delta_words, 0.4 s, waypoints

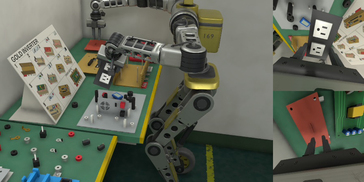R -232 637 1856, 0 100 0, 98 0 -19, 23. L -101 535 1192, -19 74 64, -94 -32 9, 71. Base. Camera 710, 2 48 88, 100 -3 0

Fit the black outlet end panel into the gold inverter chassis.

R right 44 up 61 near 111 cw 21 L right 16 up 8 away 98 tipaway 12 cw 17 tipleft 18 close 10 B500500500
